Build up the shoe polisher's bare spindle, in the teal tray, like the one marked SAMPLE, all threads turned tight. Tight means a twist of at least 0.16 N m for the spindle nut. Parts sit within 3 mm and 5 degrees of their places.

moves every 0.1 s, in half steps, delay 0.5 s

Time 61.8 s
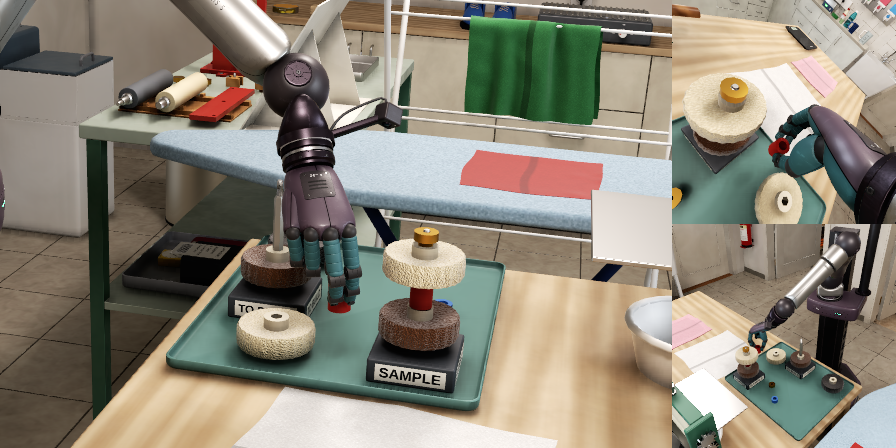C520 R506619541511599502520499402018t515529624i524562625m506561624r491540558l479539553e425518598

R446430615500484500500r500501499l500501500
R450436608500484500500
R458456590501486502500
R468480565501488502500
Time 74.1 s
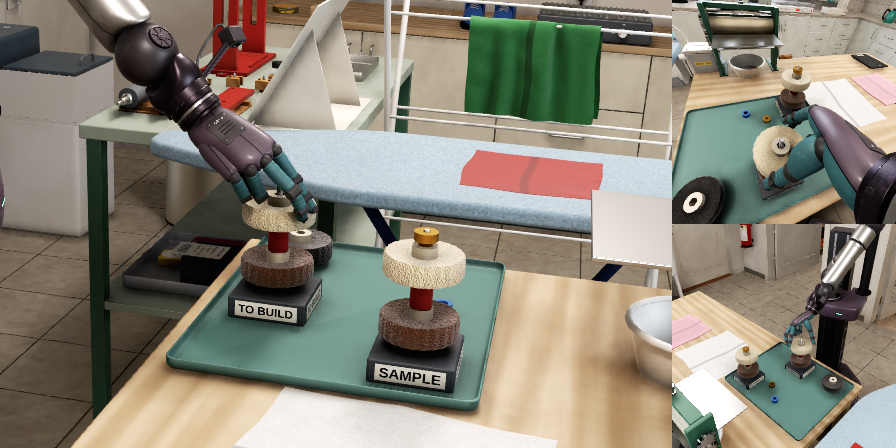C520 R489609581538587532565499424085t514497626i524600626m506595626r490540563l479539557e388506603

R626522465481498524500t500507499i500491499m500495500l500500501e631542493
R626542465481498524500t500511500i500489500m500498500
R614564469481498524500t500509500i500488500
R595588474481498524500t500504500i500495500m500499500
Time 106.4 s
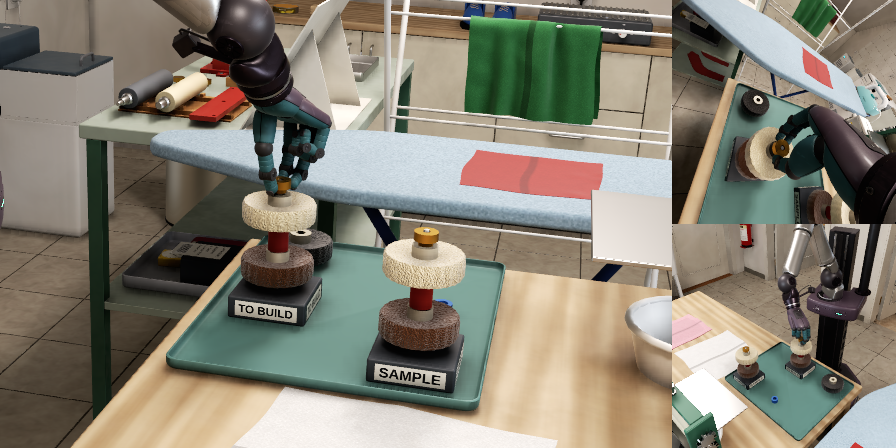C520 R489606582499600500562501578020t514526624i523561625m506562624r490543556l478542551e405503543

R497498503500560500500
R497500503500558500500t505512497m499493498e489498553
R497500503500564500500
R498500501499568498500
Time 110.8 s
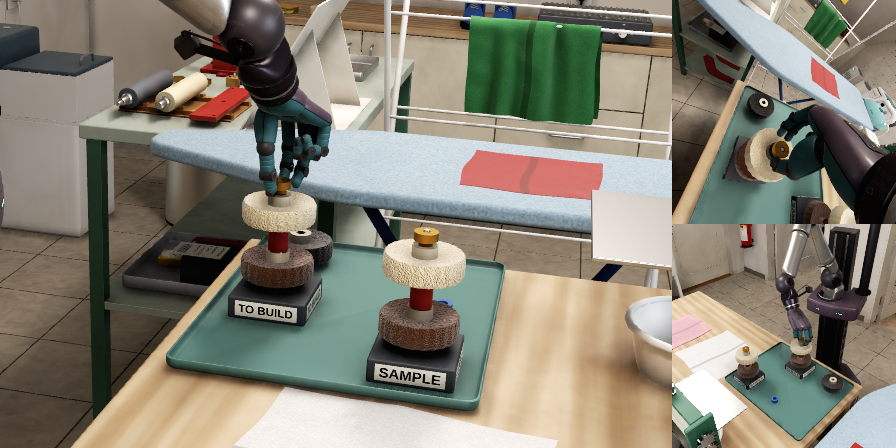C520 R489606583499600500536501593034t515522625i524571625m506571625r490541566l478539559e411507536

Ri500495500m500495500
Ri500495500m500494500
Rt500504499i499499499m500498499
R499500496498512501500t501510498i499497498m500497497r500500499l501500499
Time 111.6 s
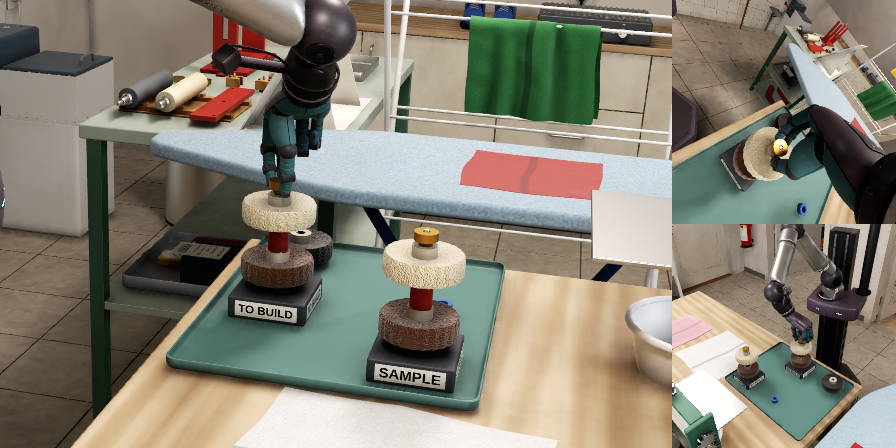C520 R489606582500600500475500597022t515522625i524561626m506559626r490541566l478539559e424517530

R497498499500642500500t502513497m499492497l500500498
R499498496499642498500m500493497r500500497l500500498
R497498497499628498500t503514497l500500498
R497500497499614498500r500501497l500501498
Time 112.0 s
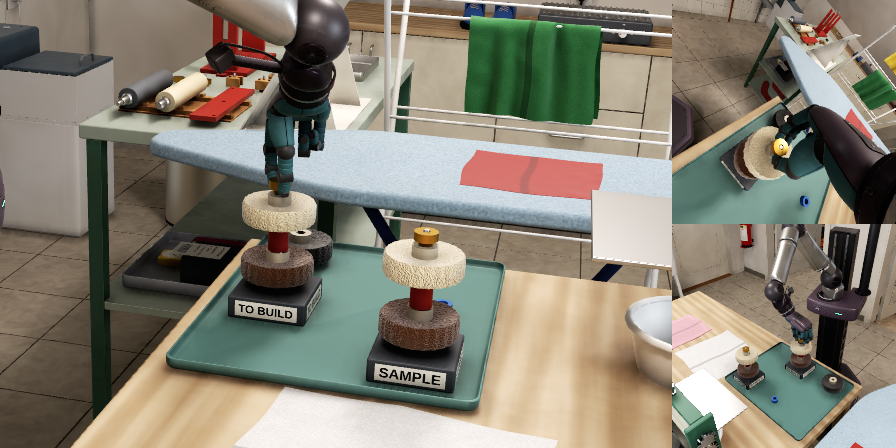C520 R489606582500600500495500600020t514526624i524561625m507559625r490540563l479539556e418513532

R496500499499600498500
R496498499499586498500
R496498499499572498500r499501499l500501499
R496498501501564497500e477492570
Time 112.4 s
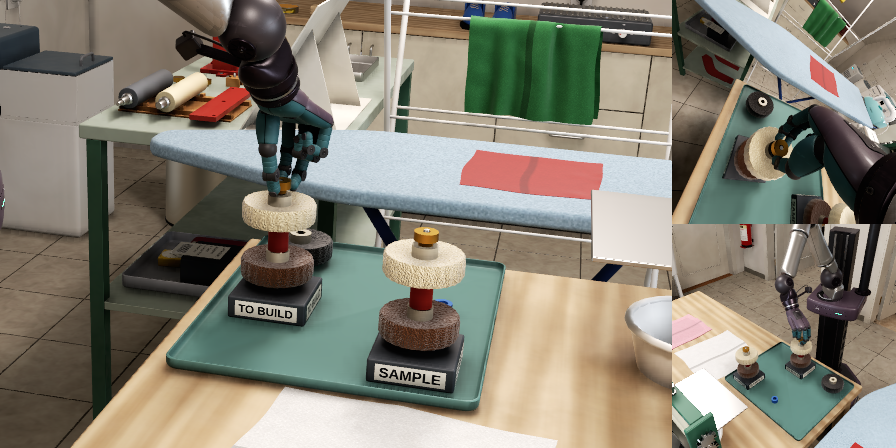C520 R489606582499600500561501579019t514525624i524560625m506559625r490540560l479540554e404502544

R494498502502560499500
R494498502500560500500r500501499e485498559
R494500502500562500500
R496500501497564499500
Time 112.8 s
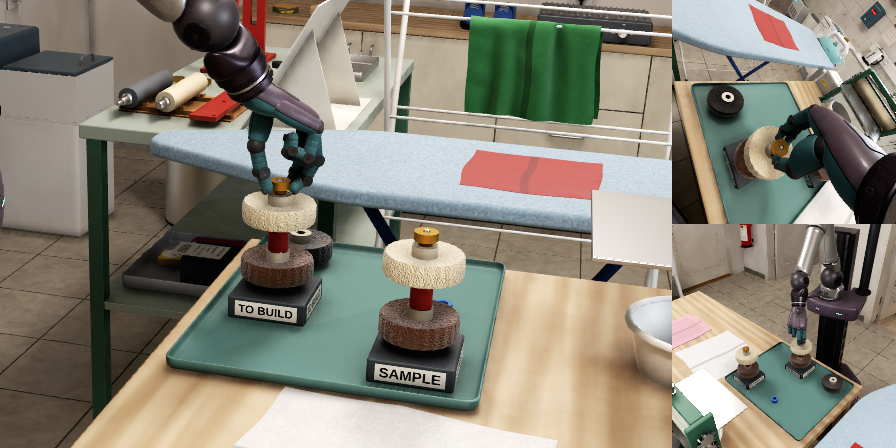C520 R490606581499600499593501537019t514526624i524561625m506559625r490541557l479541552e397498558

R497498503497564499500
R497498503497566499500
R497498503497580499500
R499498503497606499500
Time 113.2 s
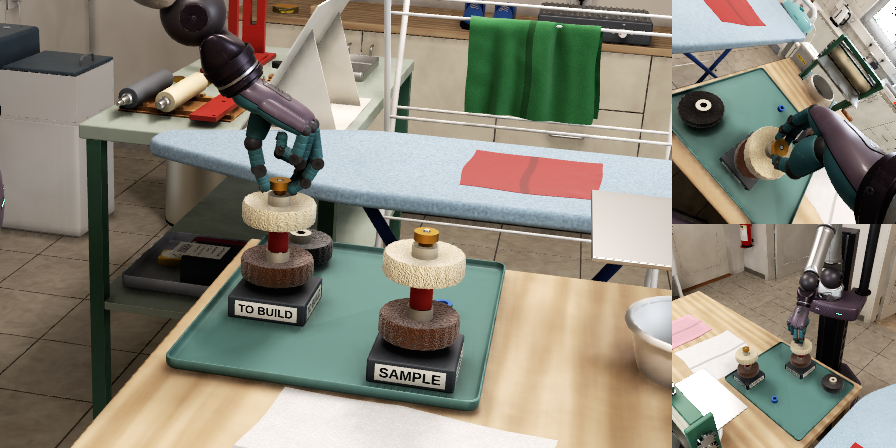C520 R489606581499600500600501505019t514526624i524561625m506560625r490542556l478541551e395498567

R499498503497628499500t504512497i498492498
R497498503497642499500
R497498503497648499500
R498498505497650499500
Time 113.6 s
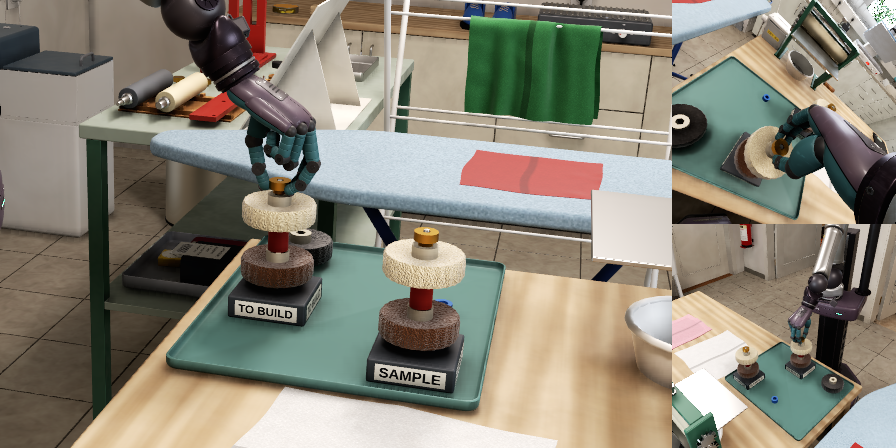C520 R489606581499600501596501471019t514526624i524561625m506560625r490543556l478541551e395498575

R498498505498638501500
R498498507498618501500i499493498
R500498506499570503500t502506499i500497499m500496499
R501498504500512500500t500499500i500500499m500500499
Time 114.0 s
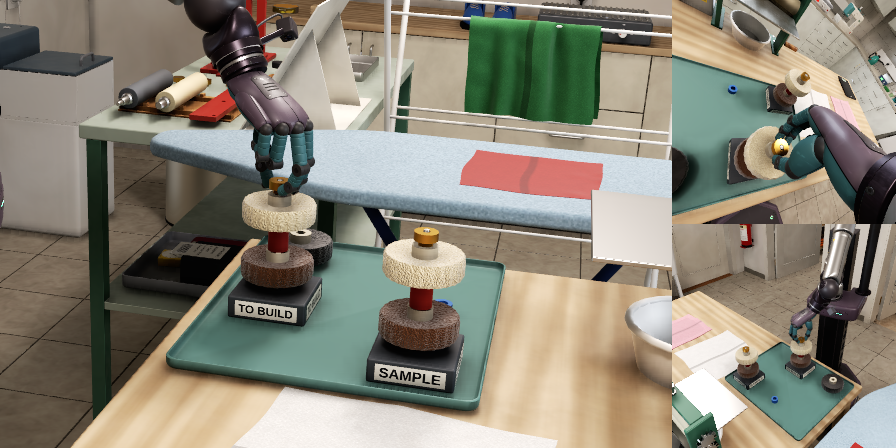C520 R489606581499600501566501425019t514526624i523561625m506560625r490543556l478541551e399501584

R501498504500452500500t500497500i500502500m500502500
R501498502502404499500t500495500i499504500m500503499
R501498502500374500500t501494500i500509500m500510499r500499502l500499502
R498498501500358500500t501499500i500509500m500510499r500497503l501497503
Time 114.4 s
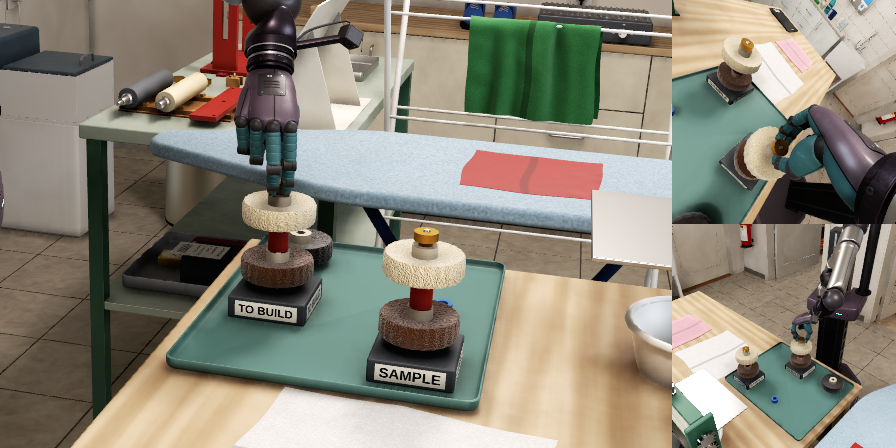C520 R488606581500600500492500400020t514526624i523561626m506560626r490543556l478541551e413511598

R498500501500354500500i501505500r500498506l501498505
R496500501500352500500t501502500i501500500m500501500
R496500501500364500500i500499500r500500503l500500503
R496498501499386498500i500499500m500498500r500500502
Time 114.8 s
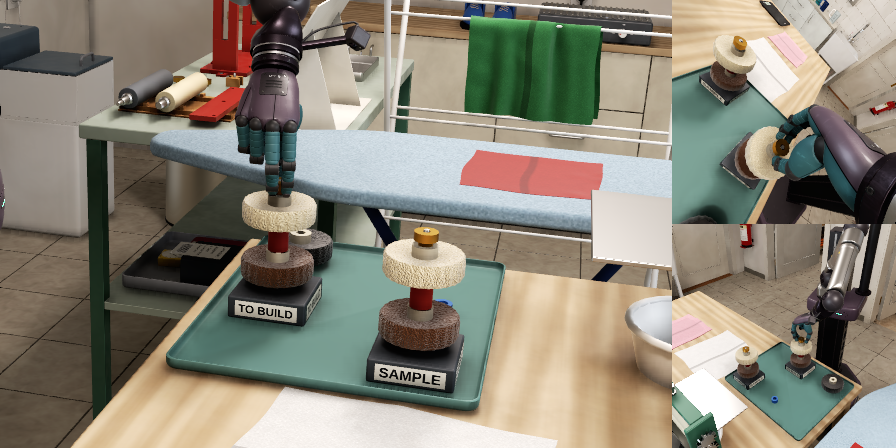C520 R489606581500600500505500400026t514523624i523564626m506564626r490543556l478541551e410508596

R497498499499406498500t500501500r500500502l500500502
R497498499501420497500r500500502
R499498498501428497500r500500502l501500502
R501496497501434497500
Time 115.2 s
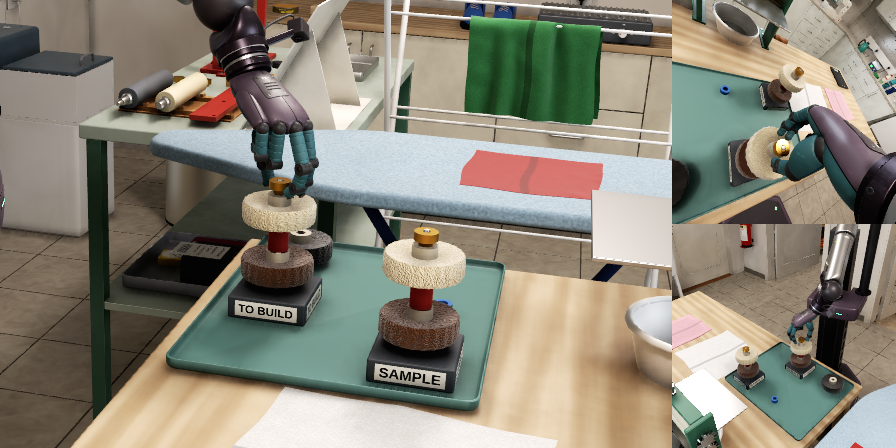C520 R489606582499600501579501438035t515522624i524571626m506572625r490540562l479539556e397500580

R501496496499438498500l500500501
R499496496499440498500e512502438
R499496496499440498500
R499498498502436499500e520508437
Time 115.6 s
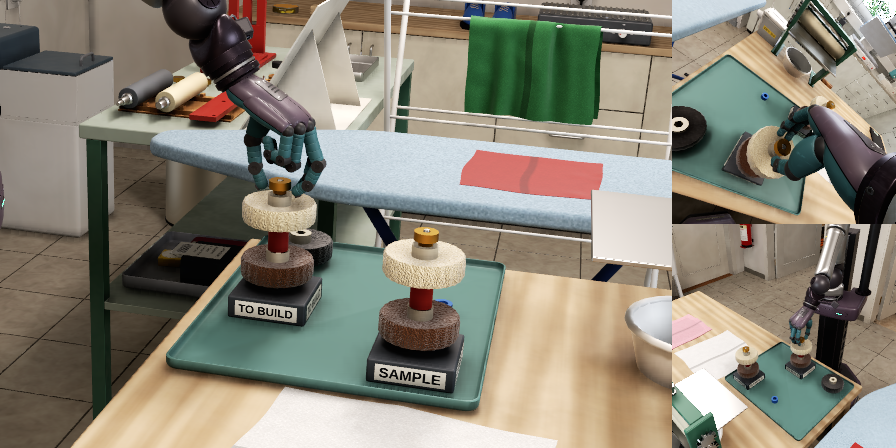C520 R489607582498600500599502485033t515523624i524571626m506571625r490540565l478539559e395498571

R500498500502428499500
R500496500502420499500
R500496500502410499500
R500494500504392499500
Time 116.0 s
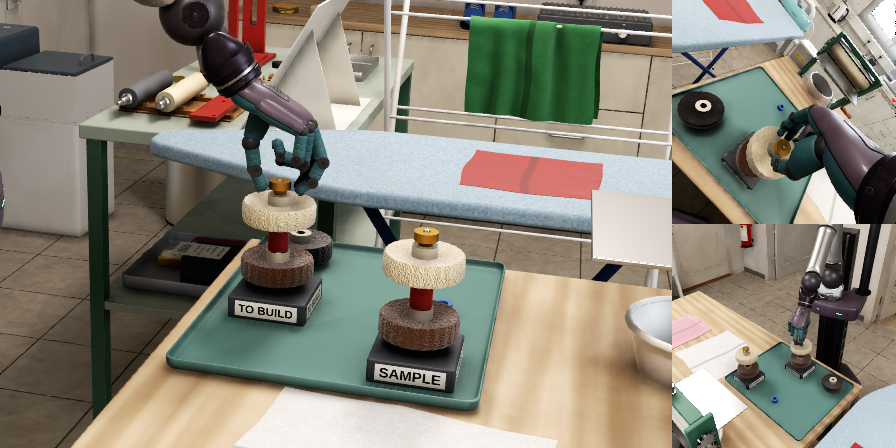C520 R489606582499600500599501514033t515523624i524571626m506571625r490540566l478539560e396498564

R500496500504374499500
R499498498504360499500
R499498496502358499500t500504500i500494500m500496500
R498500494502372499500t500499500
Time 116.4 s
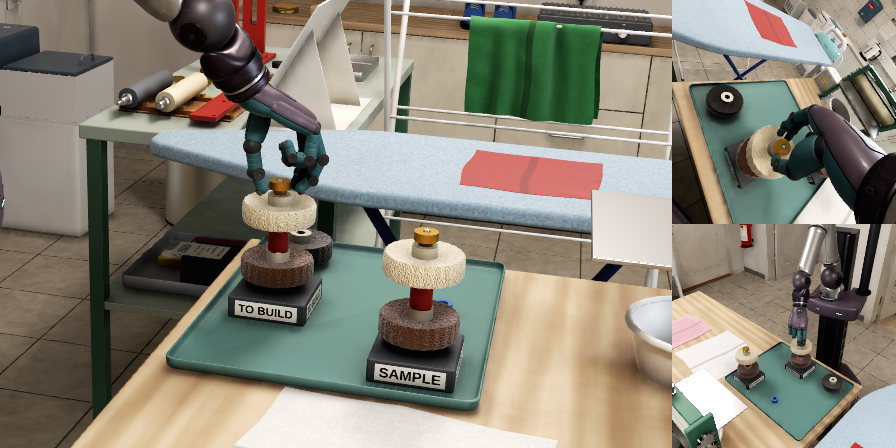C520 R489607582499600499585502553033t515523624i524571626m506571625r490540566l478539560e401500551

R496500495500396500500t500499500i500494500m500496500
R497502497500434500500i500494500m500496501
Ri500494500m500496501
R497500499500486500500i500499500m500495500
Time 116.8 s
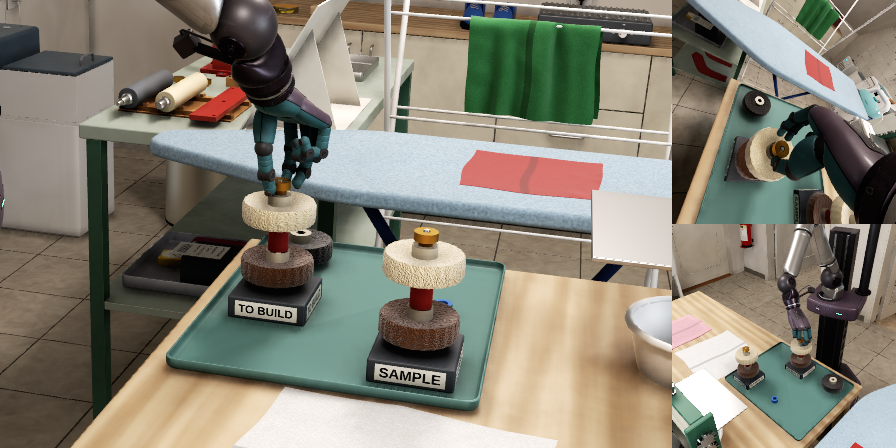C520 R489606582499600500535501594033t515523624i524571626m506571625r490540566l478539560e413508537

Rm500494499
Rm500494500
Rt500502500i499496499m500499500
Rt500507499i499494498m500498498r500500499l501500499
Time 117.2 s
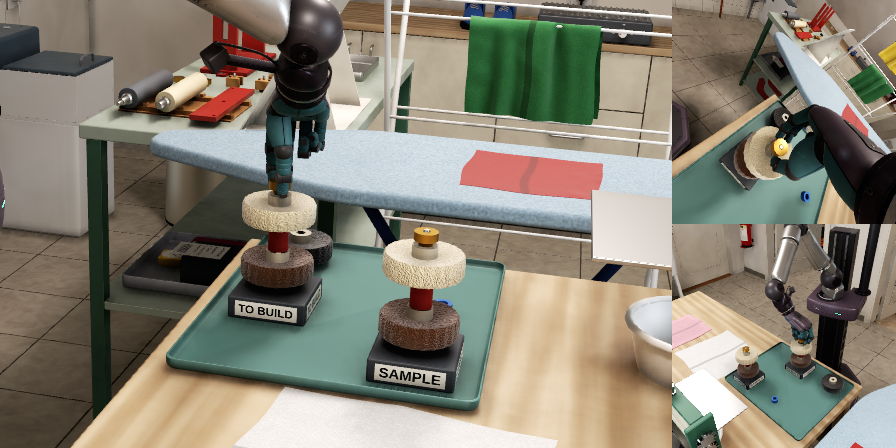C520 R489606582500600500483500599027t515522624i524563626m506565626r490540566l478539560e422515532

R499500498500518500500t501512498i499492498m500496497r500500497l501500497
R499500498500548500500t501514497i499491497m500494497
R499498498500584500500t501512497r500500497l501500497
R497498499500616500500t501513497i498490497m499494498r500500497l501501497
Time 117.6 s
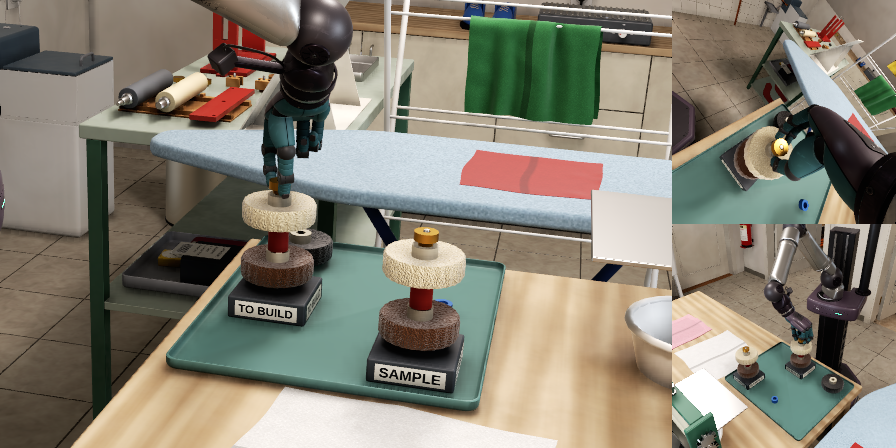C520 R489606582500600500479500598025t515522624i524563626m506561626r490540566l478539560e423516532

R497498499500638500500t503511498i498491498
R497498497498650501500t503510498i498492498m500495499r500500497l500500498
R499500496497642499500t504512497m500495498l500500498
R497500497499618498500t504514497i498491498r500501497l500500498
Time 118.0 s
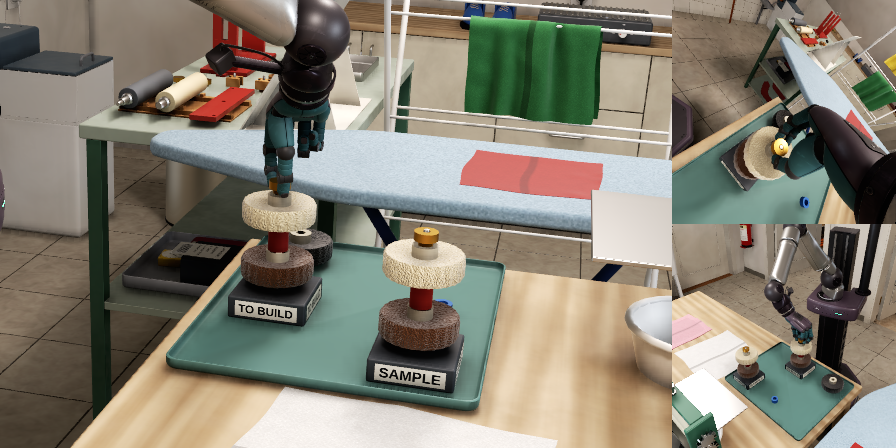C520 R489606582500600500492500600019t514526624i524561625m507560625r490540563l479539557e419513533

R497500497499596498500i499491497l500501498
R495498498499580498500t505514497m500494498
R496500499499572498500t505513497i498491497r499501499l500501499
R496498499499566498500
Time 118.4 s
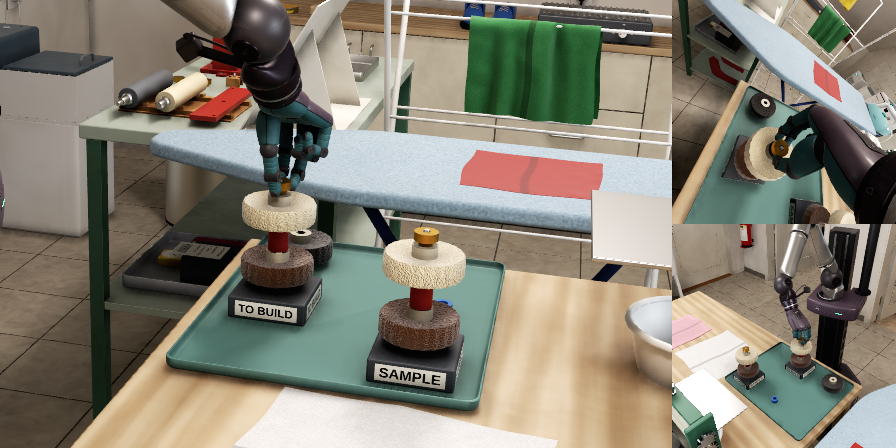C520 R489606582499600500558501581019t513526624i524561626m506559625r490540560l479539554e405502545

R494498502499562498500e480494567
R494498502500560500500i498490497r500502499l500501499
R496500501500560500500
R496500501500560500500
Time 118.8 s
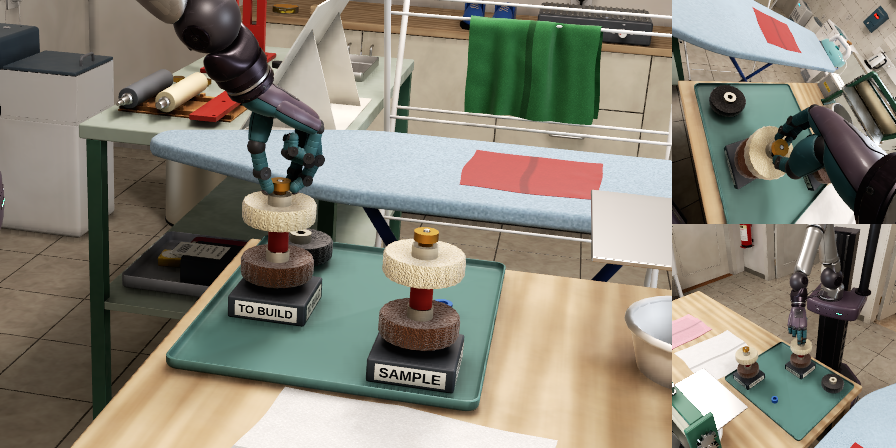C520 R489606581499600500589501545019t513527624i525561626m506560625r490541557l479540552e399499555

R496500501498568501500e496504559
R496498501497580499500
R496498501496592499500
R497498503496608499500
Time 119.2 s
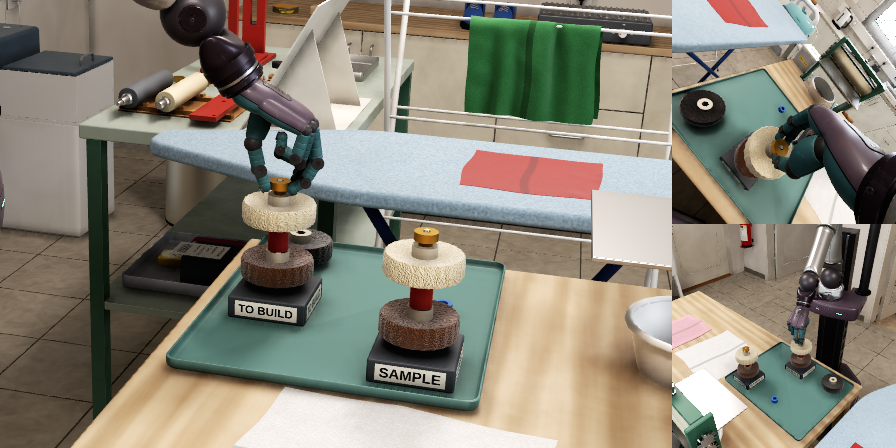C520 R489606581499600500600501508019t514527624i524561626m506560625r490542556l478541551e395498567

R499498503496626499500
R499498503496642499500
R497498503496652499500t506513497
R498498505497646499500
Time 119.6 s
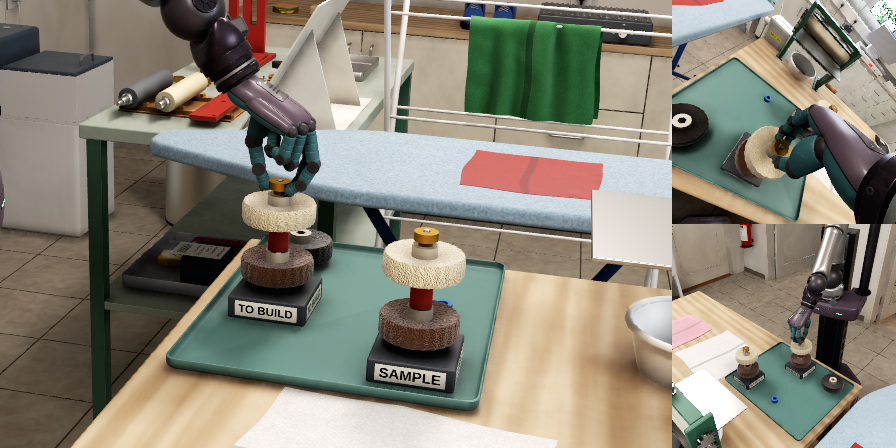C520 R489606581499600501596502471019t514527624i524562626m506560625r490543556l478542551e395499576

R498498505498632501500t506513497m500495498
R498498507498584501500t503506499i499495499m500497499
R500498506499520503500t500499500i500501500m500500499
R501498504501452502500t500497500i500502500m500502500
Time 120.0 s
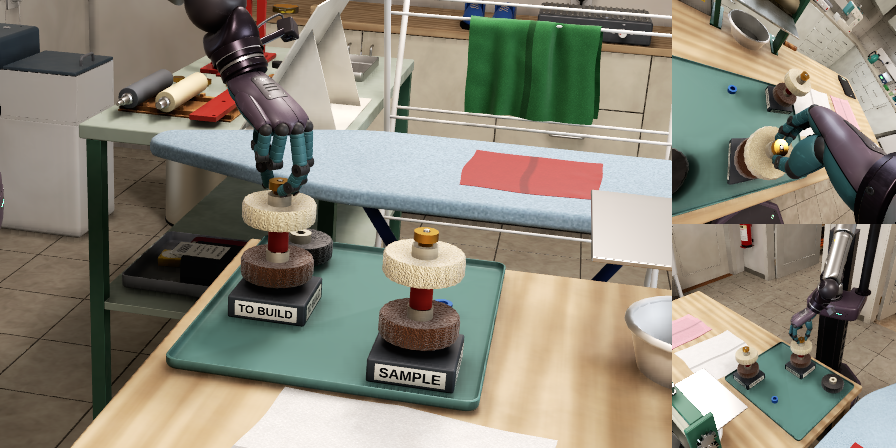C520 R489606581499600501558501418019t514526624i524561626m506559625r490543556l478542551e402503589

R501498502500400500500t500495500i500503500m500503500
R501498502500368500500t500493500i500510499m500510500r500498502l500499502
R499498503500350500500t501498500m500510499r500497504l500499503
R496498501500352500500t501501500i500505499m500507499r500498506l501498506
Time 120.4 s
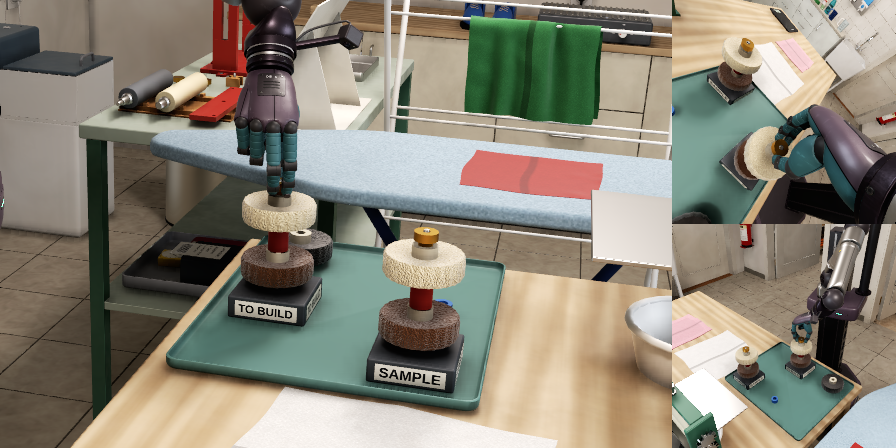C520 R489606581500600500498500400020t514526624i524562626m506560626r490543556l478542551e410510598

R496498501500362500500m500501500l500500504
R496500501499376498500i500499500l500500502
R496498501499396498500r500500502l500500502
R497498499499414498500m500499500r500500502
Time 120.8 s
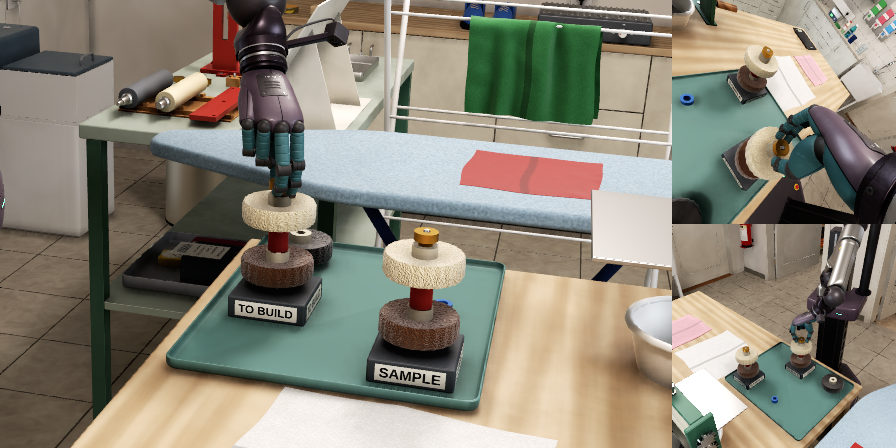C520 R489606581500600500535500406030t514521624i524566626m506566626r490542556l478541551e404505593

R499496498501430497500r500500502
R501496496501438497500r500500502l501500501
R501496496501440497500r500500502
R499498496499440498500l501500501e511500443
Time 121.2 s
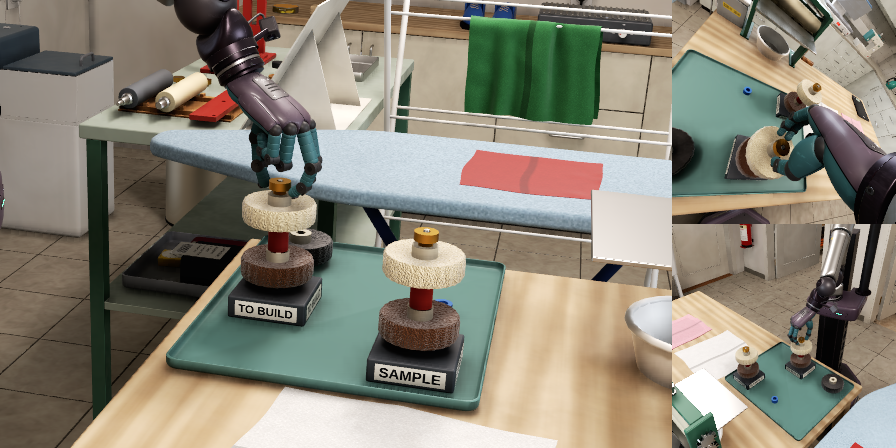C520 R489606582498600501589502455035t515522624i524572625m506572625r490540562l478540556e396499579

R499498496499440498500l500499501
R499498498499438498500
R500498500502438499500
R500496500502436499500e524512436
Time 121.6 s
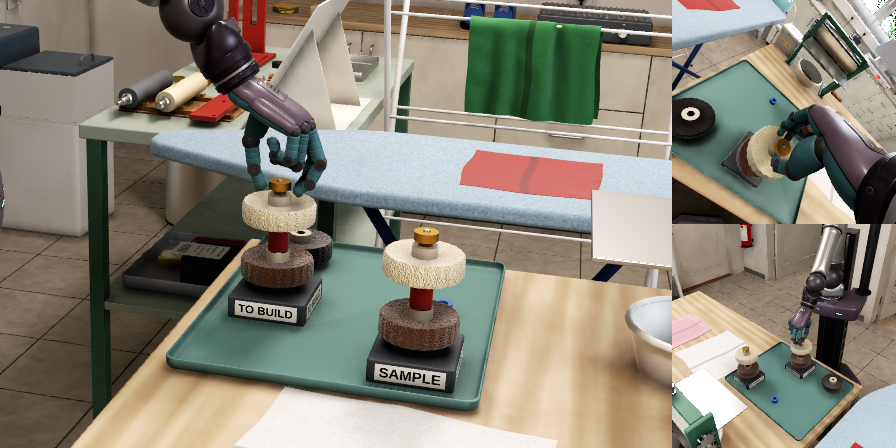C520 R489606582499600500600501496034t515522624i524571625m506571625r490540565l478540558e395498570

R500496500502424499500
R500496500502398499500
R500496500502372499500
R499496498504354499500
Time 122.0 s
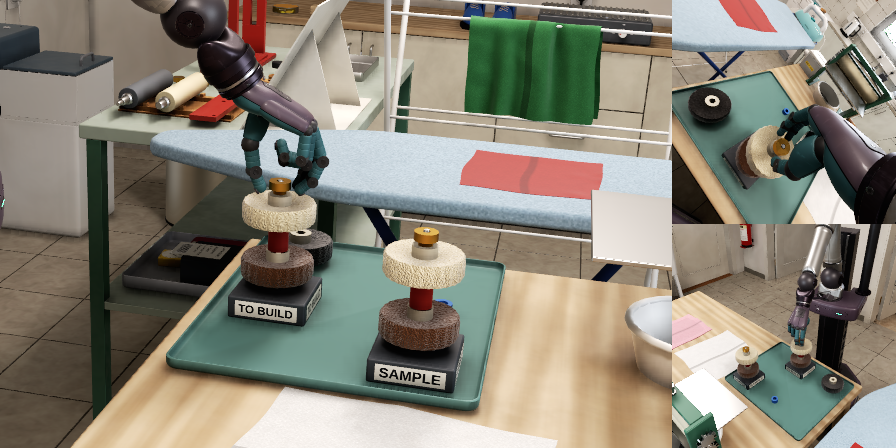C520 R489607582499600499595501531034t515522624i524571625m506571625r490540566l478539559e397498558

R499496496504354499500t500505500i500495500m500495500
R498498494504372499500
R498500494502402499500t500499500i500495500m500495500
R497502497500440500500t500499500i500495500m500495500
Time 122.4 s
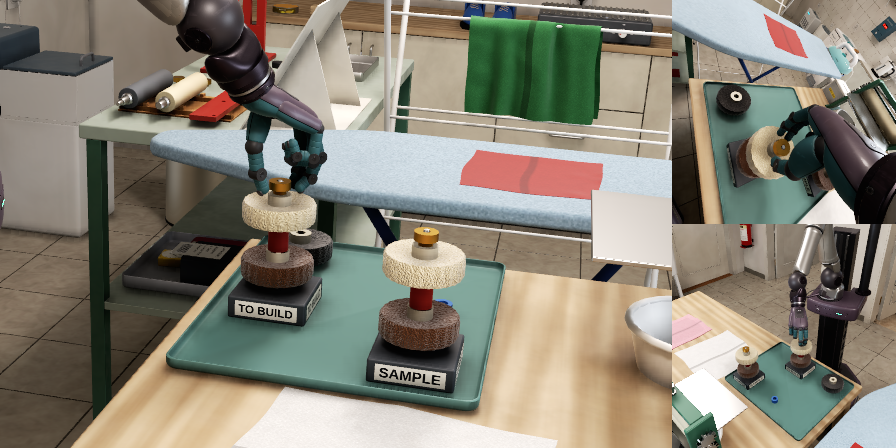C520 R489606582498600499573502568034t515522624i524571625m506571625r490540566l478539559e404502546

Ri500495500m500495500
Ri500495500m500495500
Ri500499500m500495500
Rt500504499i499498499m500499499
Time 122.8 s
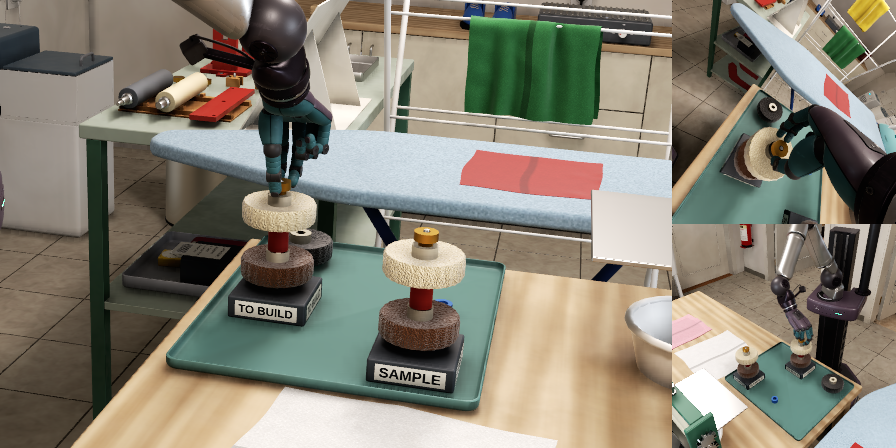C520 R489606582500600500516500599028t515524625i524567625m506567625r490540566l478539559e415509536

Rt500508498i499496498m500498498r500500498l501500499
Rt501513497i499493498m500495497r500500497l501500497
R499498498500518500500t501510498r500500497
R497498499500542500500t501508499i499494499r500500497l501500497
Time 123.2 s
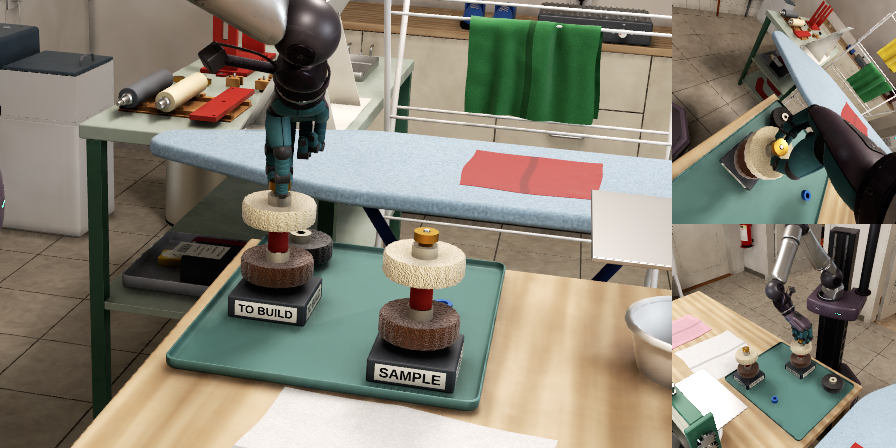C520 R489606582500600500491500600024t515523625i524563626m506562626r490540566l478539559e420513534

R497498499500578500500m500496499r500500497
R497498499500608500500r500500497l501501498
R497500499500632500500t502510498i499494498m499495498r500500497l500500498
R497500497499644498500t503512497i499494498l500500498
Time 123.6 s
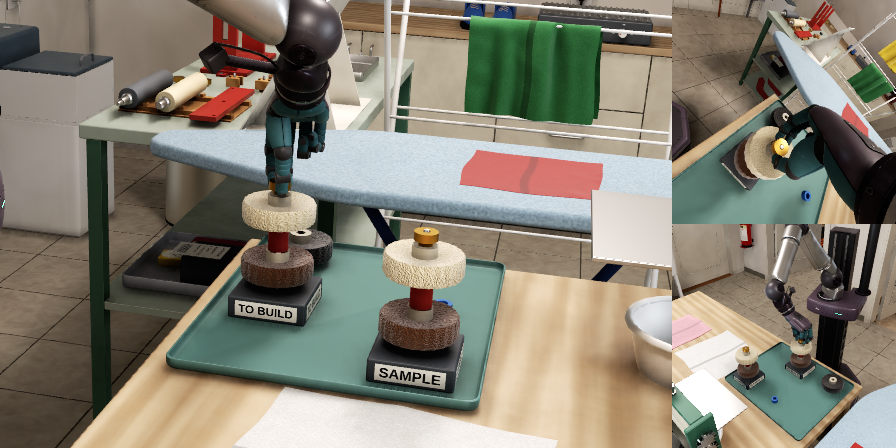C520 R489606582500600500490500600020t515527624i524562625m506561625r490540564l479539557e421513534

R497500497499632498500t503513497i499493498m499494498r500501497l500500498
R497500497499610498500m500494498l500501498
R497500497499590498500
R497500499500578500500t504512497m500494497r500501499l500501499
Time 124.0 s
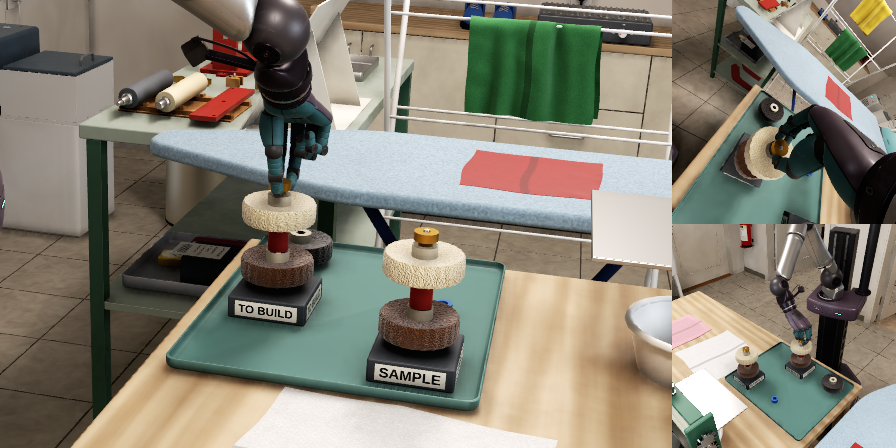C520 R489606582499600500530500595020t514526624i524561626m507561625r490540560l479540555e414509536

R496500499500570500500
R496498501499566498500
R496498501499562498500i498492497r499501499l500501499e481494566
R496498501499560498500
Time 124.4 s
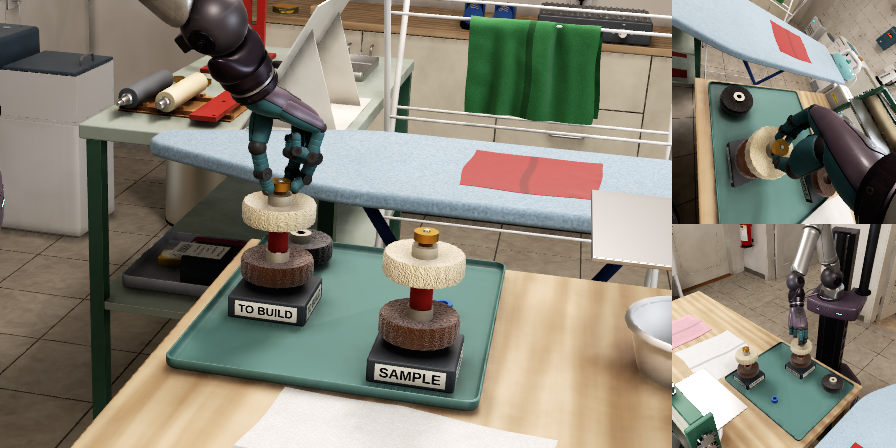C520 R489606581499600500586501551019t514527624i524561626m506561625r490541557l479540552e400500553

R496500501500560500500
R496500501500562500500
R496500501498572501500e495506563
R498498501497582499500
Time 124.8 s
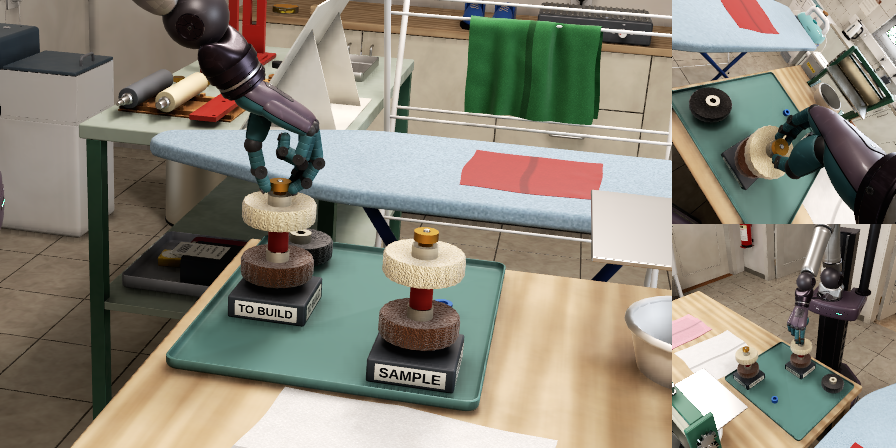C520 R489606581499600500598501521019t515527624i524562626m506560625r490542557l478541551e397498561

R498498501497594499500
R498498501497612497500
R498498501497628497500
R499498503496642499500
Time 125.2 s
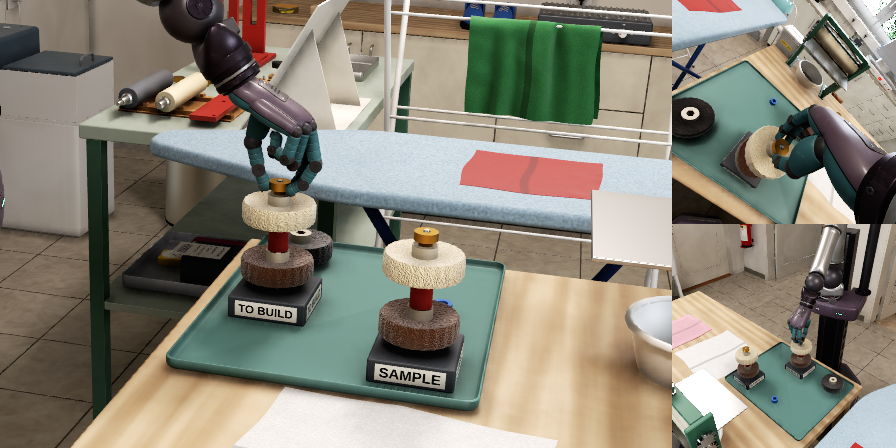C520 R489606581498600501599502485019t514527624i524562625m506561625r490542556l478542551e394498573

R499498503496648499500
R499498503498650501500
R497498503498646501500
R499498504498628501500t505513497m500495498r500501500
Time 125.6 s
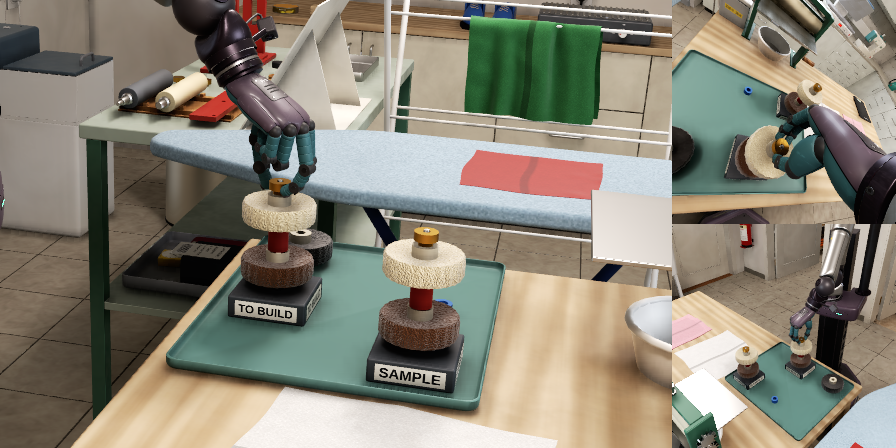C520 R489606581499600501576501435019t514527624i524562625m506561625r490542556l478542551e397501584

R499498504498596501500t505509498i499495498m500496498
R499498503500530500500t503502500i500499500m500498500r500500499
R498498501501466502500t502498500i500502500m500499499r500499500
R496498501501408502500t499496500i500504500m500501499
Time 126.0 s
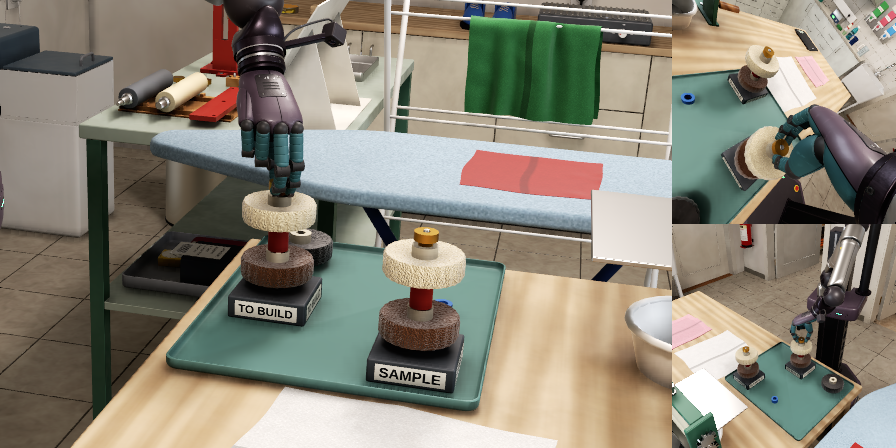C520 R489606581500600500509500400019t513527624i524561625m506561625r490542556l478542551e408509598

R496500501501372502500t499494500i500507500m500504499r500500501l500500501
R498500501500352500500t500494500i500508500m500508500r500499504l500499503
R498500501500348500500t501505501i500496501m500497501r500498510l501497509
R496498501500356500500t501506500i500496500m500496500l501498508
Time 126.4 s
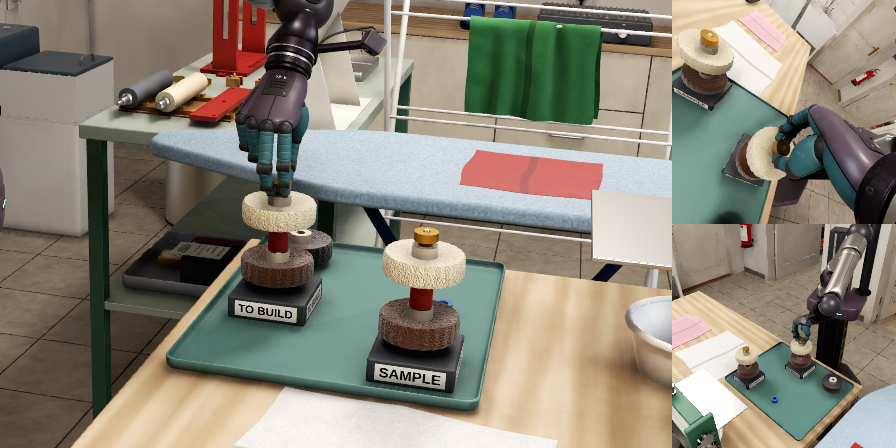C520 R489606581500600500478500402021t515526624i524562625m506564626r490542556l478542550e414513602

R497498503499376498500t501506500i500494500m500495500
R496498501499414498500t500501500i500493500m500494500
Ri500495500m500495500
Rt500504499i499498499m500499499
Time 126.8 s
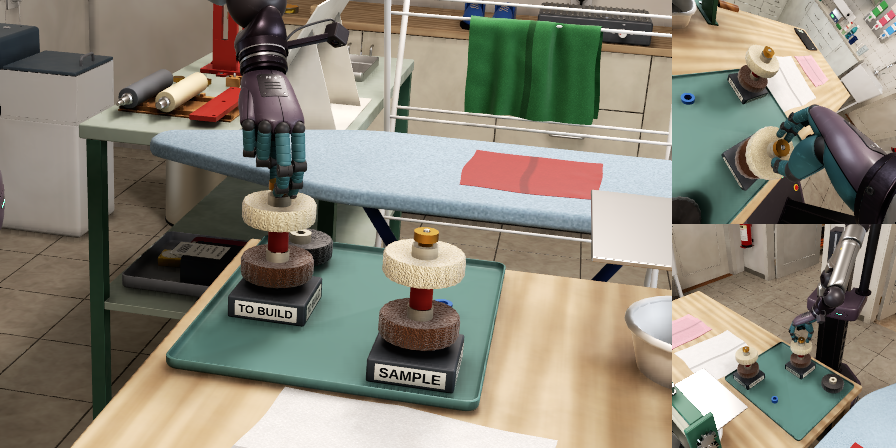C520 R489606581499600500546501411032t514522624i524568626m506568625r490540561l478540554e402504592

Rt501510498i498497498m500498498r500500498l500500498
Rt501515496i498494497m500495497r500500497
Ri499492497m500494497r500500497l501500497
R497498499500504500500t502517495i498490496m500492496r500500497
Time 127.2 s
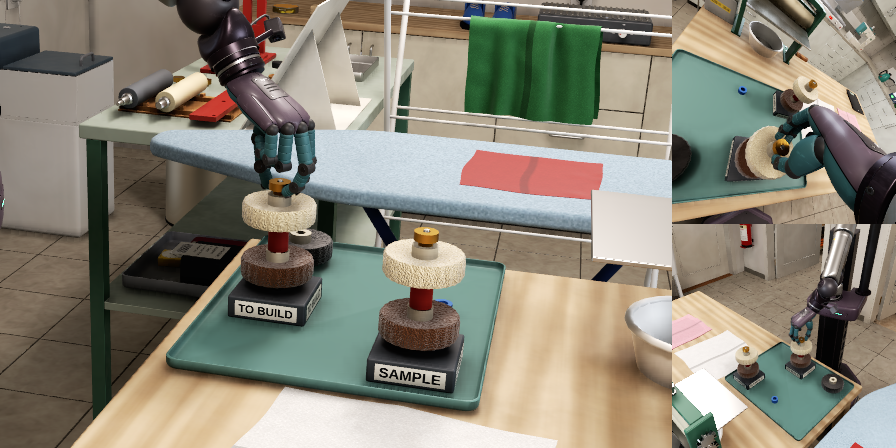C520 R489606581499600500585500448022t515525625i525562627m506562626r490540566l479539560e396500582

R500498500500516500500t503524491i498486495m499488494r500500497l501501498
R500498500500532500500t503526491r500500497l501501498
R500496500500554500500t502521493i498488496m500489496r500500497l500500498
R499496498500570500500t503518495i497490497m501491497l500500498
